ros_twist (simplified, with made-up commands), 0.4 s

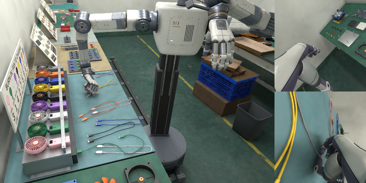R 115 -555 0, 54 -29 -79, 48 88 1, 4, tips 18 34 105, 20 61 106, 6 44 71, -10 40 63, -21 39 57. L 607 -14 497, 0 0 -100, -100 0 0, 96, tips 15 12 123, 21 -106 124, 4 -106 125, -13 -107 122, -28 -104 102. Base. Camera 1285 -321 791, -84 6 -54, 4 100 5

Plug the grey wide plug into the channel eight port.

right_twist: {linear: {x: 0.000, y: 0.000, z: 0.060}, angular: {x: 0.00, y: 0.00, z: 0.00}}
right_gripper: {position: 0.000}
right_thumb: {thumb_x: -0.002, thumb_y: -0.008, thumb_z: 0.005}
right_index: {index_x: -0.002, index_y: 0.009, index_z: 0.006}
right_middle: {middle_x: 0.000, middle_y: 0.000, middle_z: -0.010}
right_ring: {ring_x: 0.000, ring_y: 0.001, ring_z: -0.009}
right_little: {little_x: -0.001, little_y: 0.001, little_z: -0.007}
left_twist: {linear: {x: 0.000, y: 0.000, z: 0.000}, angular: {x: 0.00, y: 0.00, z: 0.00}}
left_gripper: {position: 0.096}
left_thumb: {thumb_x: 0.000, thumb_y: 0.000, thumb_z: 0.000}
left_index: {index_x: 0.000, index_y: 0.000, index_z: 0.000}
left_middle: {middle_x: 0.000, middle_y: 0.000, middle_z: 0.000}
left_ring: {ring_x: 0.000, ring_y: 0.000, ring_z: 0.000}
left_little: {little_x: 0.000, little_y: 0.000, little_z: 0.000}
cmd_vel: {linear: {x: 0.000, y: 0.000}, angular: {z: 0.000}}
